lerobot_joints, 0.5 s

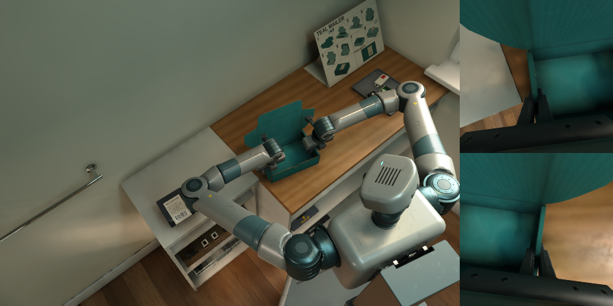R joints 86 32 -101 116 -112 79 -92, 569 -116 17, 23 0 -97, 0 -100 0, 9. L joints 79 33 -92 117 -115 85 -95, 566 114 17, 23 -1 -97, 1 -100 1, 9. Torso joints 693. Base. Camera -188 477 1455, 53 -15 -84, -39 -92 -9
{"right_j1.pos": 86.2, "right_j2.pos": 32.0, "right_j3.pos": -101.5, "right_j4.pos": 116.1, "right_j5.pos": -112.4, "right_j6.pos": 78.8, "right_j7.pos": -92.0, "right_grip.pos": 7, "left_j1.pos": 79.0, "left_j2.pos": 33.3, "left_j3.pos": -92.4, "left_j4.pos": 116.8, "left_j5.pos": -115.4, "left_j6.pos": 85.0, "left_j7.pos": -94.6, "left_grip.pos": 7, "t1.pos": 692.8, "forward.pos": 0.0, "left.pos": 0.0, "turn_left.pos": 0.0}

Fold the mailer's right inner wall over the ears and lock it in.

{"right_j1.pos": 85.0, "right_j2.pos": 31.5, "right_j3.pos": -102.0, "right_j4.pos": 115.2, "right_j5.pos": -113.5, "right_j6.pos": 77.8, "right_j7.pos": -91.9, "right_grip.pos": 5, "left_j1.pos": 79.1, "left_j2.pos": 33.1, "left_j3.pos": -92.4, "left_j4.pos": 116.3, "left_j5.pos": -114.8, "left_j6.pos": 85.3, "left_j7.pos": -95.0, "left_grip.pos": 31, "t1.pos": 691.6, "forward.pos": 0.0, "left.pos": 0.0, "turn_left.pos": 0.0}
